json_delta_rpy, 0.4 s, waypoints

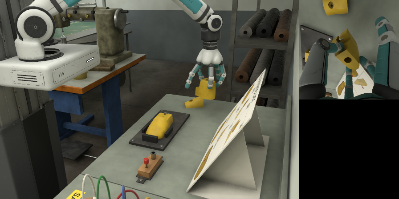R 571 386 155, 0 -1 -100, 79 -61 0, 51, tips 0 -33 146, 89 -29 145, 19 27 146, -20 27 146, -91 -29 144. Camera 729 -790 568, -31 87 -38, 94 33 -4

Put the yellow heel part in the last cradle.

{"arm": {"position": {"x": -33.3, "y": -14.2, "z": 1.0}, "rotation": {"roll": 0.0, "pitch": -0.1, "yaw": 30.5}, "grip": 0.23, "thumb": {"thumb_x": 0.0, "thumb_y": 25.9, "thumb_z": -13.3}, "index": {"index_x": 0.4, "index_y": -0.2, "index_z": 0.0}, "middle": {"middle_x": -14.2, "middle_y": -20.1, "middle_z": -11.0}, "ring": {"ring_x": 15.0, "ring_y": -20.0, "ring_z": -11.0}, "little": {"little_x": 0.7, "little_y": 0.2, "little_z": 0.3}}}
